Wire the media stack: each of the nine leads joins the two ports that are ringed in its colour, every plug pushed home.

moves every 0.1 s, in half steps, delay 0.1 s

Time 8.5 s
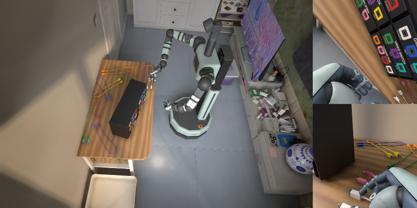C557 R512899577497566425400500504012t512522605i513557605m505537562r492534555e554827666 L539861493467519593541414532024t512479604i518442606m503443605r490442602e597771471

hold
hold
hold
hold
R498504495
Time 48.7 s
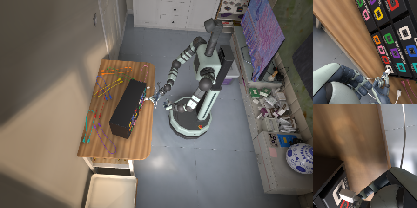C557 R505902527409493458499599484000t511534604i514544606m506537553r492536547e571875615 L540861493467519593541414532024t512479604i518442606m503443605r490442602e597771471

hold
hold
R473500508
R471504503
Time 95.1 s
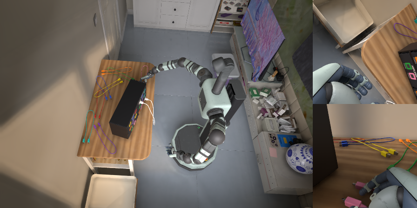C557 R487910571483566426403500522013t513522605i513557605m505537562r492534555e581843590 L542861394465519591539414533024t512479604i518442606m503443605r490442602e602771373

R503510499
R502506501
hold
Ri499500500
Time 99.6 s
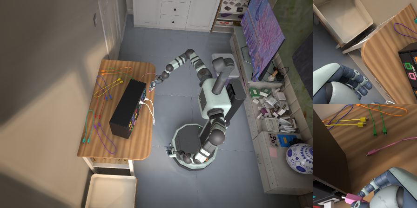C557 R509890544459553426449555567001t513530605i513550606m506537554r492535548e595827600 L542861394465519591539414533024t512479604i518442606m503443605r490442602e601771373

R517484416473542482500e443530470
R508488415472542484500e430534459
R502494415472542484500e423538451
R495504421470542488500
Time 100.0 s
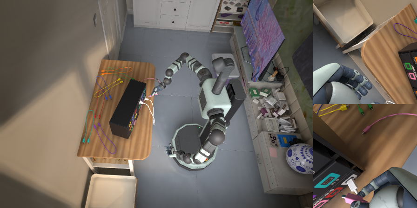C557 R511888526443544431478573565001t514530604i513550606m506537554r492535548e584833595 L542861394465519591539414533024t512479604i518442606m503443605r490442602e601771373

R491514427471544491500t499508498
R486526438470544494500
R480532447469542496500
R478540454470540499500
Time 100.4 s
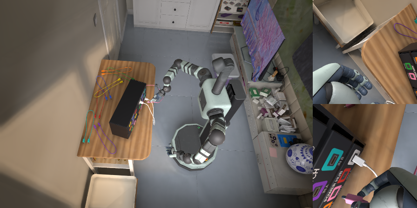C557 R506892510423532445504588547001t512530605i513550606m506537554r492535548e568844580 L542861394465519591539414533024t512479604i518442606m503443605r490442602e602771373

R476542462471538501500
R480540470475534503500t501509497i501491497
R483534478481528503500e501538477
R489522489488518504500t501508498e504526484
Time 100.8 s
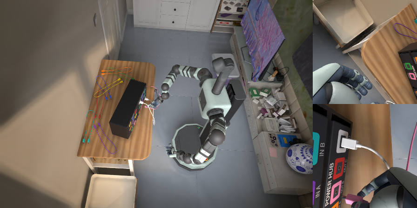C557 R501901503410522461512595528001t512530604i513550606m506537554r492535548e567852573 L542861394465519591539414533024t512479604i518442606m503443605r490442602e602771373

R493512495492510503500e504514491
R498504499496504500500
hold
R502498501
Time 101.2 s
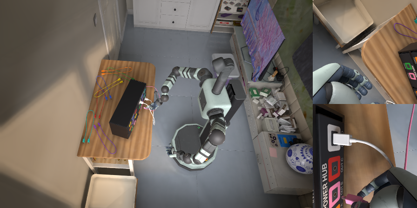C557 R500902502408520465512596523001t512529605i513550606m506537554r492535548e567854572 L542861394465519592539414533024t512479604i518442606m503443605r490442602e602770373

hold
hold
hold
hold
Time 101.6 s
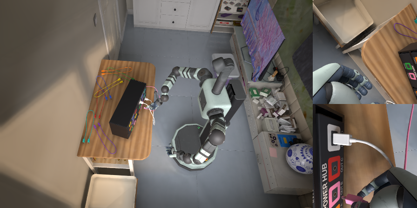C557 R500902502409520465512596523001t512529605i513550606m506537554r492535548e567854572 L542861394465519592539414533024t512479604i518442606m503443605r490442602e602771373

hold
hold
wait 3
R499500502
R495500502499502497500
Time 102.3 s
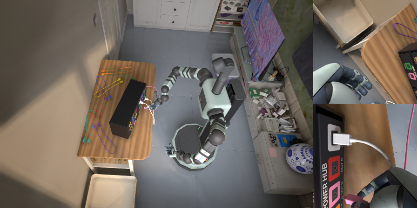C557 R500902502409520465512596523001t512529605i513550606m506537554r492535548e567854572 L542861394465519592539414533024t512479604i518442606m503443605r490442602e602771373

R492498503498502495500
R490498504498502495500
R490498504498500495500
R493498501
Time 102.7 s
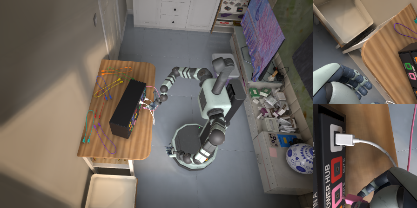C557 R498902503409523466516596522001t512529605i513550606m506537554r492535548e566854571 L542861394465519592539414533024t512479604i518442606m503443605r490442602e602771373

hold
hold
hold
R500498504500498496500
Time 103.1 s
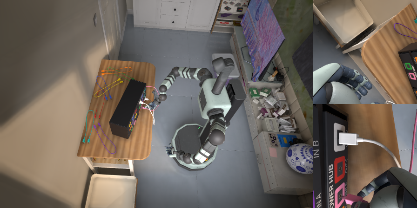C557 R497902503409524465517596522001t512529605i513550606m506537554r492535548e566854570 L542861394465519592539414533024t512479604i518442606m503443605r490442602e602771373

R500498506499496493500
R498496506498496495500
R496496505
R494498504
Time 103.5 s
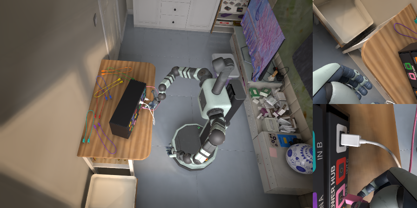C557 R496902504411527463520596521001t512529605i513550606m506537554r492535548e566853571 L542861394465519592539414533024t512479604i518442606m503443605r490442602e602771373

R494498504
R494496504
R491496505t502510497i502490497
R491496505t502511496i502489496m500500499r500501499
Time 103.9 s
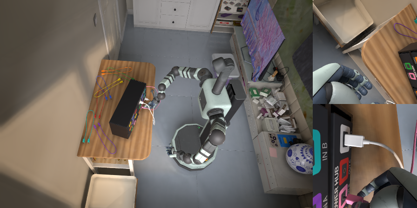C557 R495902504411527463520596521001t511530605i513550606m506537554r492535548e565852571 L543861394465519592540414533024t512479604i518442606m503443605r490442602e602771373

Rt502513496i502487496
Rt503514496i502486495
Rt503515495i503484494m500501499
Rt504519493i504480492
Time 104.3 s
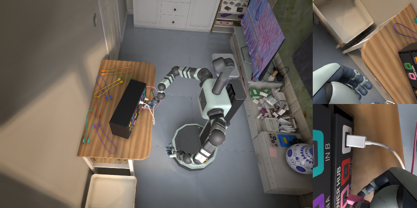C557 R495902504411527462520596521000t511531604i513550606m506537554r492536548e565852571 L543861394465519592539414533024t512479604i518442606m503443605r490442602e601771373

R492498503t506528486i506471485
R490496504t506530485i507469483
R487496506
R484494507
